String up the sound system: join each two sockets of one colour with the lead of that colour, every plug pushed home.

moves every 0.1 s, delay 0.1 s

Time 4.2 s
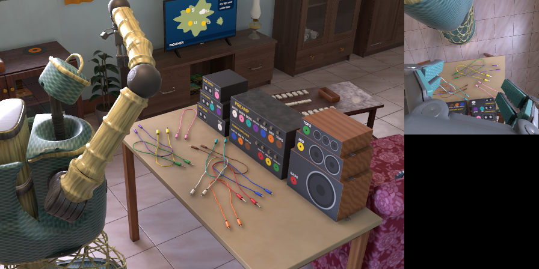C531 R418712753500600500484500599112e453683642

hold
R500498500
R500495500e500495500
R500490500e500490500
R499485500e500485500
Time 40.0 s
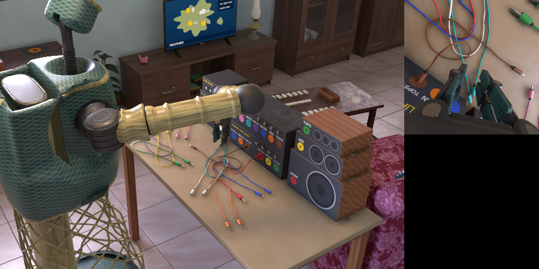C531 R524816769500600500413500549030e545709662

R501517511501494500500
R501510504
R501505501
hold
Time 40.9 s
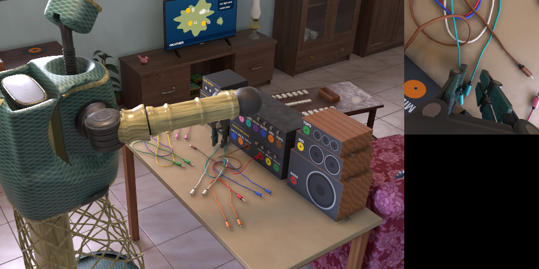C531 R524825775500600500408500539030e543716669

R498505499500502500485
R496510499500503500500
R497513499
R499511500
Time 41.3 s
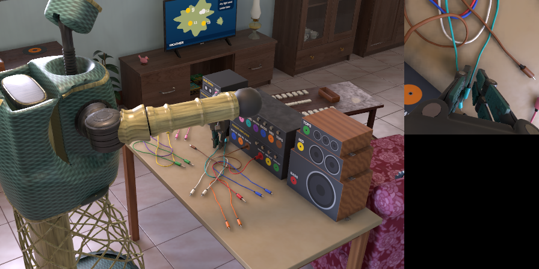C531 R523828775500600500409500541015e543717670

R500508500
R500505500
hold
hold
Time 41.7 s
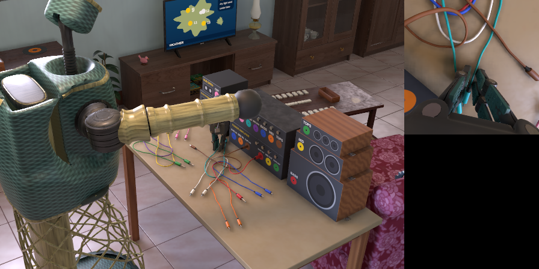C531 R523831775500600500409500541015e543719671

R499501500500500500485
hold
hold
hold
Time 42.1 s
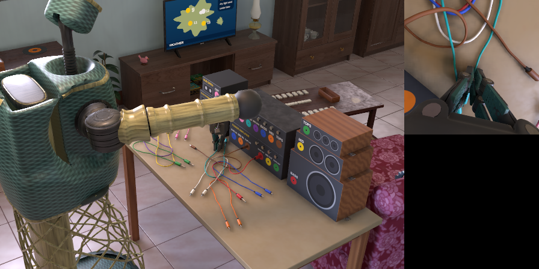C531 R523831775500600500409500541005e543719670

R499492501
R498478502
R494462506500501500500
R487450512500503500500
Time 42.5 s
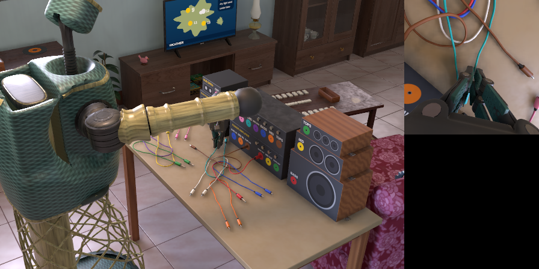C531 R522825776500600500409500542005e543716670

R477450522499508500500
R467458531499514500500
R461470539499519500500
R458480544500522500500
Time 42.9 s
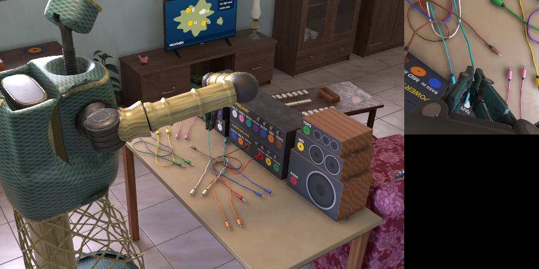C531 R511805786500600500417500555005e540705676

R460490547501523500500
R466496549501521500500
R479500545501516500500
R496502536501510500500
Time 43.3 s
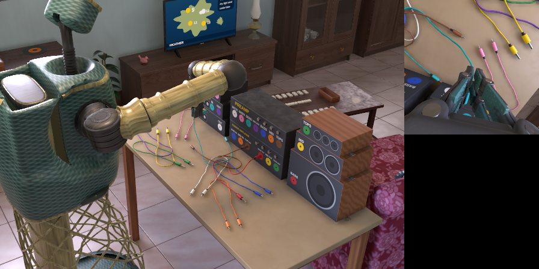C531 R495801807500600499439500579005e530702697

R509502525501506500500
R513501514
R510501506
R505500502
